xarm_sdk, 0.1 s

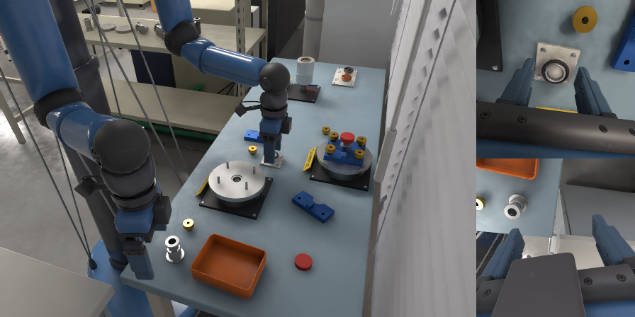R 350 -360 132, 0 0 -100, 33 -95 0, 94. L 435 97 34, 0 0 -100, -2 100 0, 54. Base. Camera 654 -668 643, -31 72 -62, 93 36 -4
right.set_servo_cartesian([349.6, -360.0, 132.4, 179.9, 0.1, 19.0])
right.set_gripper_position(850)
left.set_servo_cartesian([434.8, 97.4, 34.1, -180.0, 0.3, -178.7])
left.set_gripper_position(488)
base.move(0.0, 0.0, 0.0)

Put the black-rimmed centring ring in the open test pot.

right.set_servo_cartesian([349.6, -360.1, 132.3, 179.9, 0.1, 19.0])
left.set_servo_cartesian([434.0, 96.9, 33.8, -180.0, 0.3, -178.7])
left.set_gripper_position(127)
